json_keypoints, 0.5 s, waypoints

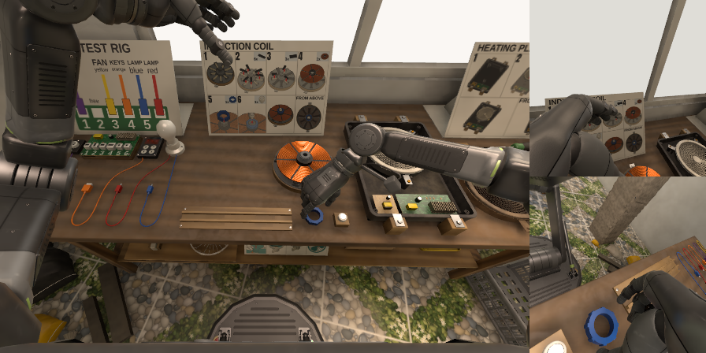R 369 -138 45, 0 0 -100, -48 88 0, 43, tips 15 7 124, 15 86 126, 7 44 74, -10 40 66, -21 39 59. L 492 59 422, 9 -73 -68, -99 1 -14, 96, tips 15 12 123, 21 -106 124, 4 -106 125, -13 -107 122, -28 -104 102. Base. Head 0 52. Camera 83 0 585, 59 0 -81, 0 -100 0
{"right": {"points": [369.4, -138.6, 164.8, 384.5, -166.2, 44.7, 354.4, -110.8, 44.8], "thumb": [15.4, 6.8, 124.5], "index": [15.1, 86.1, 125.6], "middle": [6.5, 43.5, 73.9], "ring": [-9.7, 40.0, 65.8], "little": [-21.4, 38.9, 59.4]}, "left": {"points": [480.6, 146.8, 502.9, 434.2, 59.7, 413.4, 549.1, 58.9, 429.8], "thumb": [15.0, 12.0, 123.1], "index": [21.1, -105.6, 124.2], "middle": [4.0, -106.2, 125.3], "ring": [-12.6, -106.9, 121.5], "little": [-28.1, -104.4, 102.2]}, "base": [0.0, 0.0, 0.000], "head": [0.000, 0.907]}

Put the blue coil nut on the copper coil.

{"right": {"points": [368.2, -138.2, 136.4, 381.3, -162.1, 16.4, 355.3, -114.2, 16.4], "thumb": [15.4, 12.8, 124.5], "index": [15.2, 79.3, 125.6], "middle": [6.5, 44.0, 73.6], "ring": [-9.8, 40.1, 65.4], "little": [-21.3, 38.9, 59.3]}, "left": {"points": [480.5, 146.8, 502.8, 434.2, 59.6, 413.2, 549.0, 58.8, 429.8]}, "base": [-0.1, 0.2, 0.000]}
